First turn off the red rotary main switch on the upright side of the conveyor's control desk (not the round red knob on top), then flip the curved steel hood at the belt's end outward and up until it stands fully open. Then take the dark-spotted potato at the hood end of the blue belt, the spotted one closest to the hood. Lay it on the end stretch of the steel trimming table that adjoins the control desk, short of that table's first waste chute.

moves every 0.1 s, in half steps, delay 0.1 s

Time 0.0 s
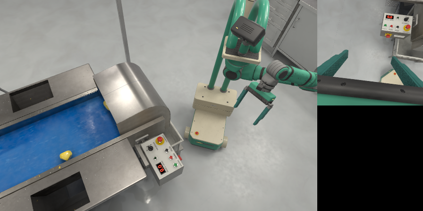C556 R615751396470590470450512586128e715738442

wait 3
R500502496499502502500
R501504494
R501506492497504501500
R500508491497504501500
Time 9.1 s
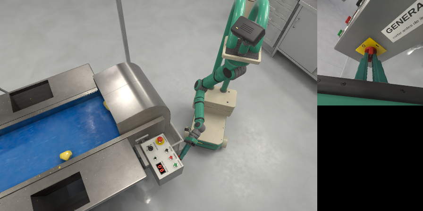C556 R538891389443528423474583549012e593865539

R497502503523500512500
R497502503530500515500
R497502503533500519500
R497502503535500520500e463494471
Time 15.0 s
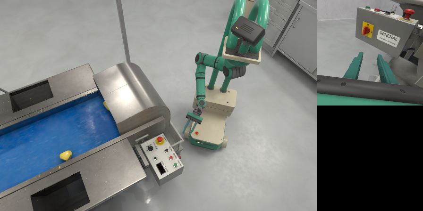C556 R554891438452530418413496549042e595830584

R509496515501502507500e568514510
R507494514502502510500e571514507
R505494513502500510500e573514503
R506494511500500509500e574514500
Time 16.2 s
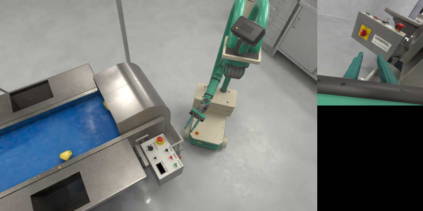C556 R558886445442521421419472552042e644840581

R496488505505502513500e574516460
R493488506507504514500e572518455
R493488506509504515500e569516452
R491488505509504515500e566516448
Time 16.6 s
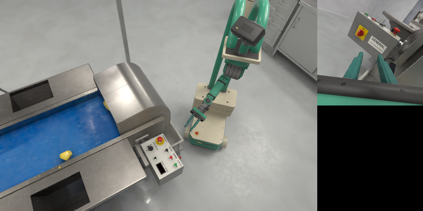C556 R557884447438518424424461553042e660843573

R489490506509504515500e562516444
R486490507509504515500e559516441
R486490507509504515500e553516438
R485490509511504516500e550516437
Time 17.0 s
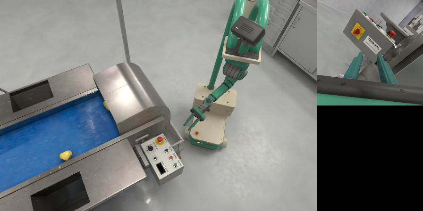C556 R554881448433516427431449552042e674847560

R483490510513506515500e545516432
R480492511513506515500e539516430
R477492514513506515500e536516428
R476492516514506513500e530516426
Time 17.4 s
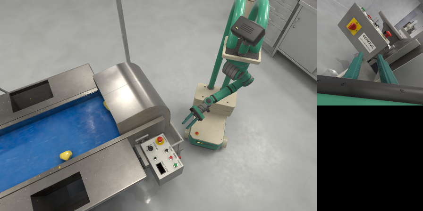C556 R550880451428515432440436549042e685850545

R476494516514506513500e526516426
R474496519516506514500e519514426
R473496521517506512500e515514426
R474496524518506510500e510514428
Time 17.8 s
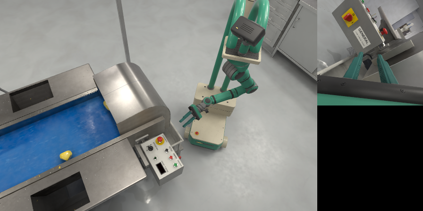C556 R545878454424514436449427544042e690854529

R474498526518506510500e505514428
R473498527518506510500e501514428
R473500532518506508500e497514431
R472500534518506508500e492512433
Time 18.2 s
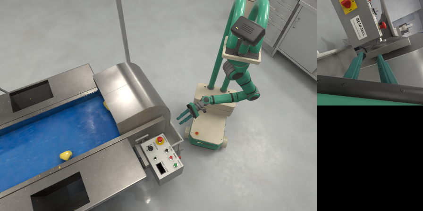C556 R539878461420517443457416535042e692857513

R474500534518506508500e489512434
R475502537519508506500e488510438
R476502540520508504500e484510441
R478502541518506504500e479512443
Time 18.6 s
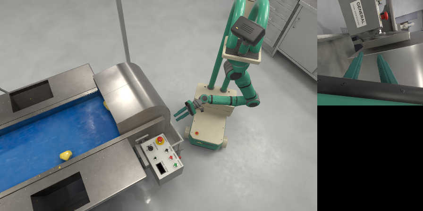C556 R533878469416520450464410524042e690860499

R477504542518506504500e478512447
R479506543518508504500e476510450
R483506545517506501500e475510452
R484506546518506499500e472510455
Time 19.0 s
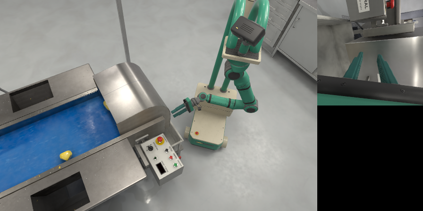C556 R528879477413524456467407514042e685862487

R486504546518506499500e472508459
R488506547515506500500e472508464
R489506545515506500500e471508466
R491506546516506498500e471508467
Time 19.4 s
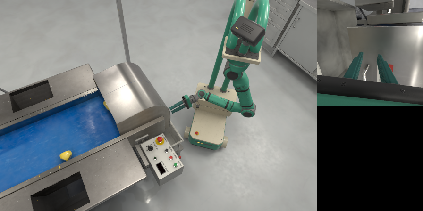C556 R525880489411529464468405502042e678864478

R493506547514506497500e472506470
R494506543514506497500e472506475
R497508542514506497500e474506475
R499506543512506497500e473506477
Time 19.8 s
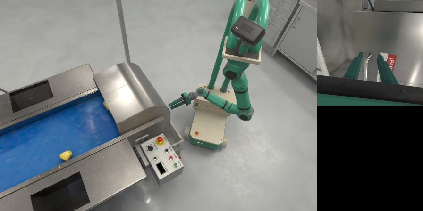C556 R524882499410534472466406493042e672866471

R499506541511506496500e473506482
R500506539511504496500e474506484
R502506536511504496500e475506487
R503504534510504498500e480504487
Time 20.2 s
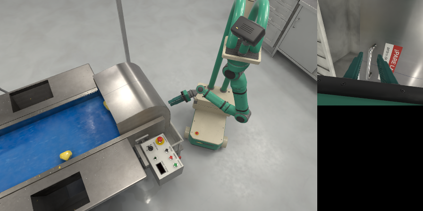C556 R524883508410539478463408486042e666867467

R503504532508504497500e479504489
R504504530508504497500e480504491
R503504528508504497500e482504492
R502504525506504496500e483504495
